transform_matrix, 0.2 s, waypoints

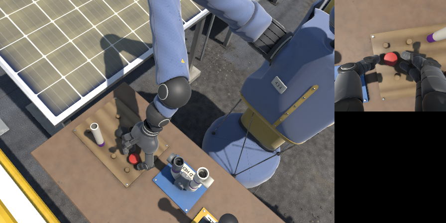R 792 -186 44, 34 -2 -94, -9 -100 -1, 54, tips 0 -39 176, 15 37 178, -15 37 178. Base. Camera 946 71 939, -36 -33 -87, -77 63 8
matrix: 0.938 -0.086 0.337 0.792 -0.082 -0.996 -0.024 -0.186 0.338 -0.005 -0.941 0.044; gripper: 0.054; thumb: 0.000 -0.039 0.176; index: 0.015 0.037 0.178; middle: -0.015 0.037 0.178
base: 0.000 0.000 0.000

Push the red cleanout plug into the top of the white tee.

matrix: 0.937 -0.084 0.340 0.794 -0.081 -0.996 -0.023 -0.185 0.341 -0.006 -0.940 0.035; gripper: 0.032; thumb: 0.000 -0.027 0.176; index: 0.015 0.025 0.178; middle: -0.015 0.025 0.178
